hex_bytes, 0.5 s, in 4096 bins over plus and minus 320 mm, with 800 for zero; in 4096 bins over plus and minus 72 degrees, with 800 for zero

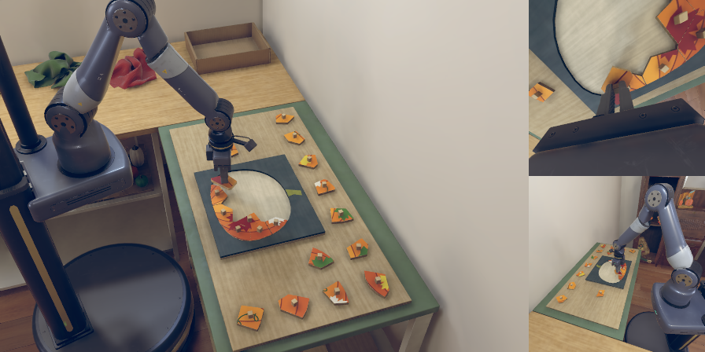R -120 1029 1125, 0 100 0, 4 0 -100, 11. Base. Camera 1915, 0 67 74, 100 0 0

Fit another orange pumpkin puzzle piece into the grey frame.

8B897980380680231EFFF800800800
